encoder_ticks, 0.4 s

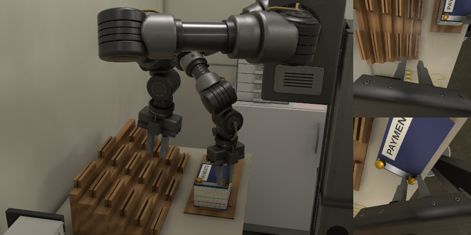R joints 70 -21 -123 104 -70 -24 84, 229 57 110, 0 0 -100, -74 -68 0, 26. L joints 97 31 -118 131 -64 -19 87, 408 195 259, 13 -8 -99, -98 15 -14, 28. Torso joints 923. Base. Camera 101 1290 830, 21 -90 -38, -98 -22 0
2844,1804,649,3228,1255,1774,3000,26,3148,2396,706,3541,1324,1827,3038,28,923,0,0,2048

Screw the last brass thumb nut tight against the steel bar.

2841,1806,653,3226,1252,1773,2414,26,3149,2396,707,3541,1324,1827,3038,28,923,0,0,2048
